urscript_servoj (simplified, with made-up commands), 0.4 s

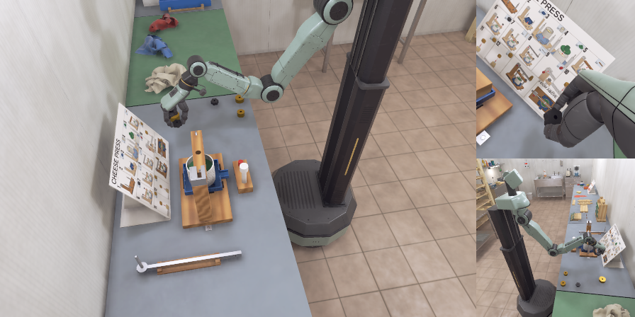R joints -9 27 97 9 -87 -8, 704 156 1000, 0 5 -100, 93 36 2, 16, tips 19 31 148, 20 79 150, 8 54 75, -13 52 68. Torso joints 698. Base. Camera 436 1217 1969, 1 -66 -75, -100 2 -3
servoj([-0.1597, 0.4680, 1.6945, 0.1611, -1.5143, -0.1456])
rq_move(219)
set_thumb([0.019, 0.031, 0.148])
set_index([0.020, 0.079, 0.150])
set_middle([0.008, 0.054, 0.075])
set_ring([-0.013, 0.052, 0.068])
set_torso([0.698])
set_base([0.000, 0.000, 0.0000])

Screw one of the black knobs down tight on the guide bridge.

servoj([-0.2885, 0.5363, 1.7614, 0.1338, -1.6387, -0.0737])
rq_move(254)
set_thumb([0.022, 0.057, 0.140])
set_index([0.025, 0.054, 0.141])
set_middle([0.008, 0.054, 0.076])
set_ring([-0.013, 0.051, 0.068])
